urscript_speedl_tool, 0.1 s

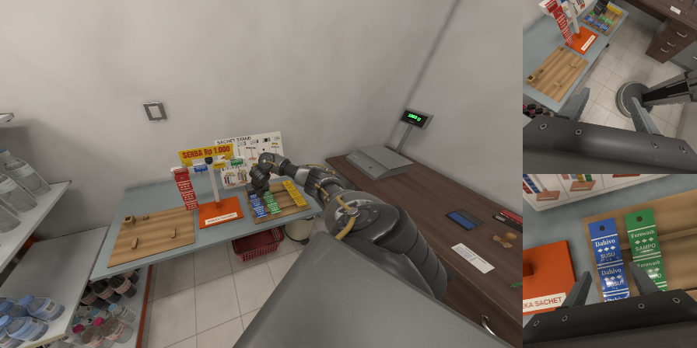R -30 667 671, -11 94 32, 94 0 33, 68. L -454 286 127, 49 78 38, 61 0 -79, 70. Base. Head -49 38. Camera 735, 0 61 79, 100 0 0

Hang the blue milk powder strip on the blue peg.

speedl(in_tool([-0.004, -0.004, 0.094, 0.00, 0.00, 0.00]), a=5) # right
rq_move(98) # right
speedl(in_tool([0.000, 0.000, 0.000, 0.00, 0.00, 0.00]), a=5) # left
rq_move(93) # left
set_base([0.000, 0.000, 0.00])
set_head([0.00, 0.00])
